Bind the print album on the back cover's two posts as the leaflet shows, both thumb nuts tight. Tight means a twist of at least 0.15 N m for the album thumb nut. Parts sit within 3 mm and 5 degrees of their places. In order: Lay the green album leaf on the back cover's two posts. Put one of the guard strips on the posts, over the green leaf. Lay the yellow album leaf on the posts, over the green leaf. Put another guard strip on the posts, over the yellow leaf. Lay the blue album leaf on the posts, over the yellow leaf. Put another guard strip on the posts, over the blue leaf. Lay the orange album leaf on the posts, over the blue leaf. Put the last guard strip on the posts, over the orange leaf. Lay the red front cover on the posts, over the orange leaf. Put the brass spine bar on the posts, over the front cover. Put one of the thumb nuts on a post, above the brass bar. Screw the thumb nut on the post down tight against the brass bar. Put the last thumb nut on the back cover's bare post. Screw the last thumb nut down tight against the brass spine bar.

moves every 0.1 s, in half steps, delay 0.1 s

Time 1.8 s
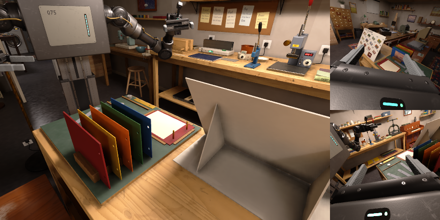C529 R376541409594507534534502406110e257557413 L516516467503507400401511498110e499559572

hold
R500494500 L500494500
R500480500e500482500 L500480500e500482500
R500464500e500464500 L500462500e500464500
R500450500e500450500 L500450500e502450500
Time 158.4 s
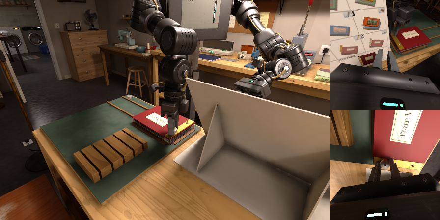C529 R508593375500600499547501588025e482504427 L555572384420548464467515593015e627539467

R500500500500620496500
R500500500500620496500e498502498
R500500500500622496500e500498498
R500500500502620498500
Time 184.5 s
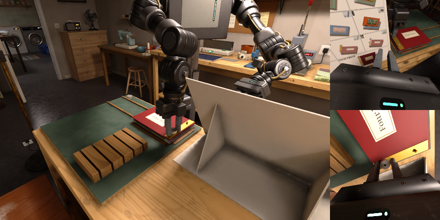C529 R508594375501600499582500557031e483501427 L555572383420548464467515593015e627538467

hold
hold
R500500500
hold
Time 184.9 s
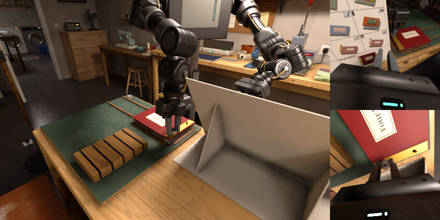C529 R508594375501600499582500557024e482501427 L555572384420548464467515593015e627538467

hold
R500500500500518500500
R500500500500536500500
R500500500500548500500
R500500500500546500500
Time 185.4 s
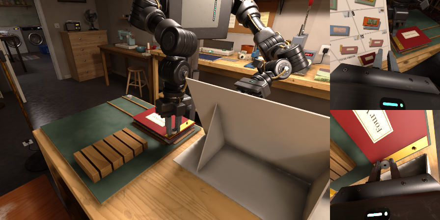C529 R508594375501600499587500549025e482502427 L555572384420548464467515593015e627538467

R500500500500536500500
R500500500500526500500
R500500500500518500500
R500500500500516500500
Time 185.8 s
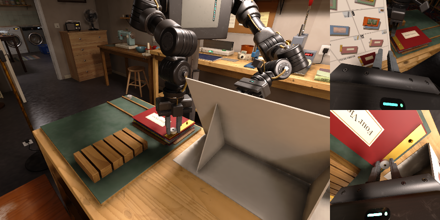C529 R508594375501600499597500524025e483503427 L555572384420548464467515593015e627538467

R500500500500516500500
R500500500500518500500
R500500500500528498500
R500500500500538498500
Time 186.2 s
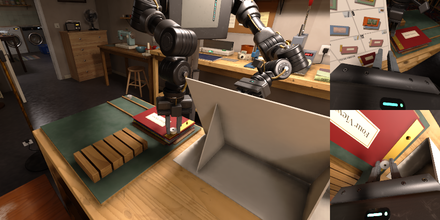C529 R508594375500600499599500513024e483504427 L555572384420548464467515593015e627538467

R500500500502544498500e502500500
R500500500502546500500
R500500500500536500500
R500500500500526500500
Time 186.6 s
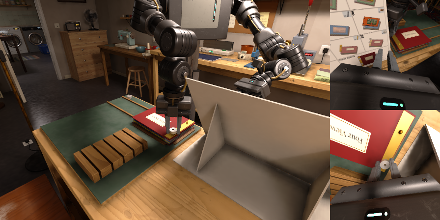C529 R508594375501600499599499485025e483504427 L555572384420548464467515593015e627538467

R500500500500518500500
R500500500500516500500
R500500500500516500500
R500500500500518498500
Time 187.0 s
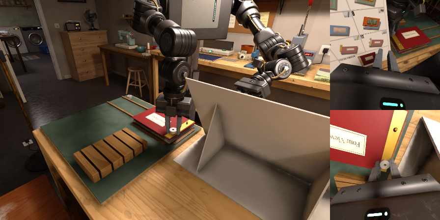C529 R508594375500600499597499474025e483505428 L555572384420548464467515593015e627538467

R500500500500528498500
R500500500500536500500
R500500502500528500500
hold
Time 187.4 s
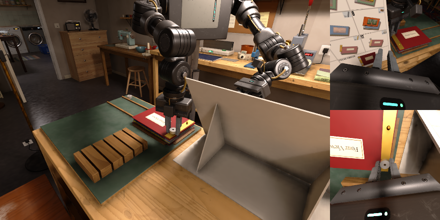C529 R508594375500600499589499455025e484505428 L554572383420548464467515593015e627538467

hold
hold
R500500500500460500510
R500500500500420500507
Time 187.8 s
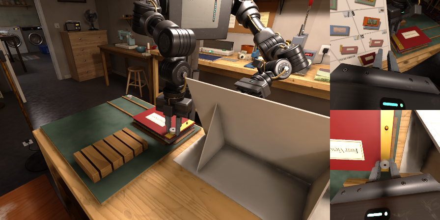C529 R508594375501600499588499453024e483506428 L555572383420548464467515593015e627538467

R500498500500396500500
R500498500498394502500
R500498500498394502500
R500500502500398502500e500476498
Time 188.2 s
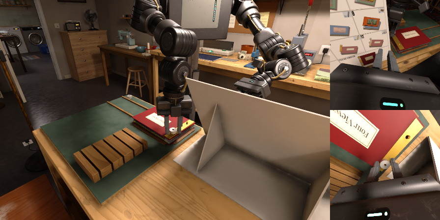C529 R508594375501600499598500522031e483504427 L555572383420548464467515593015e627538467

R500500502500434500500
R500498500500470500500
hold
R500500498500500500484
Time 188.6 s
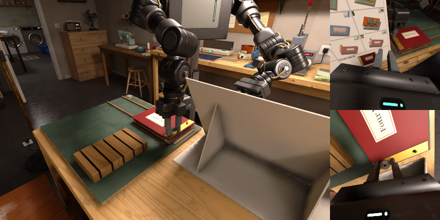C529 R508594375501600499582500558031e482500427 L555572384420548464467515593015e627538467

R500500500
hold
hold
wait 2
R500500500500518500500
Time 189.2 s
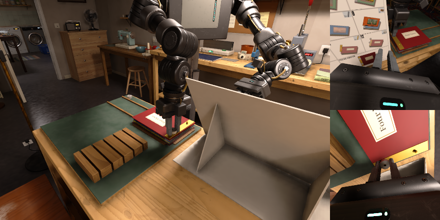C529 R508594375501600499582500558024e483500427 L555572384420548464467515593015e627538467

R500500500500536500500
R500500500500546500500
R498500500500548500500
R500500500500484500500
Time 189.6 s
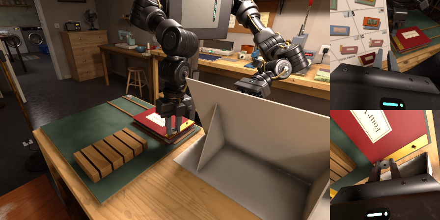C529 R508594375501600499589500546025e483501427 L555572384420548464467515593015e627538467

hold
hold
hold
hold
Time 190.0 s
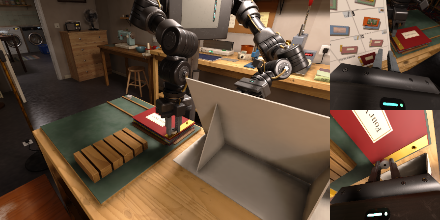C529 R508594375501600499588500548025e483501427 L555572384420548464467515593015e627538467

R500500500500500500510
hold
hold
hold
hold
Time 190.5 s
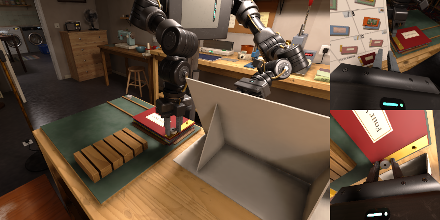C529 R508594375501600499588500548032e483501427 L555572384420548464467515593015e627538467

hold
R500498502500476500500
R500498500500436500500
R500500500498404502500
R500500500498392502500
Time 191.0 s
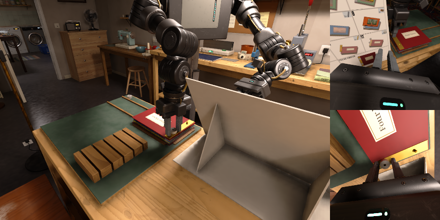C529 R508594375501600499578500563034e483501427 L555572384420548464467515593015e627538467

R500500502500390502500
R500498502500390502500
R500500500500390500500e502490500
R500498500500390500500e500498500
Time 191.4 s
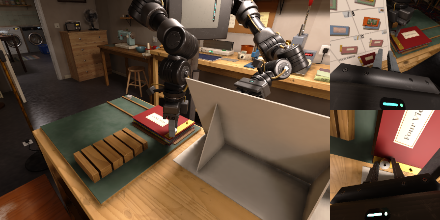C529 R508594375500600499513501599034e483497427 L555572384420548464467515593015e627538467

R500500500498390502500
R500500500498388502500e500498498
R498500500500412502500
R500500500500452500500
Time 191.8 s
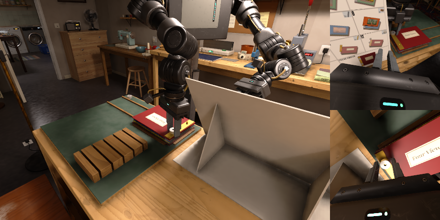C529 R508594375501600499442501582034e483496427 L554572383420548464467515593015e627538467

hold
hold
R500500500500500500500
hold
hold
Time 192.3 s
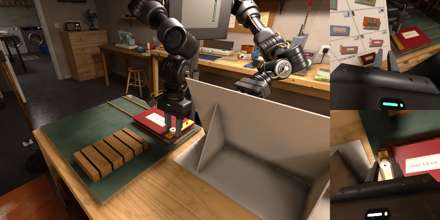C529 R508594375501600499426501567034e483496427 L554572384420548464467515593015e627538467

R500490502
R498482504
R493474510496494500500
R487474519494488500503e444472500
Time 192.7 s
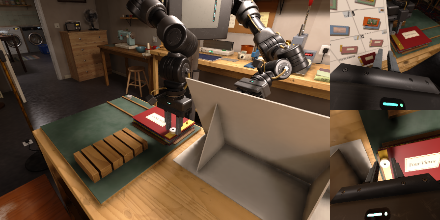C529 R508592375501600499426501567034e483495426 L555572383420548464467515593015e627538467

R478476532490480497500
R469480544486474497500
R462490553484468497500
R460494559482464497500
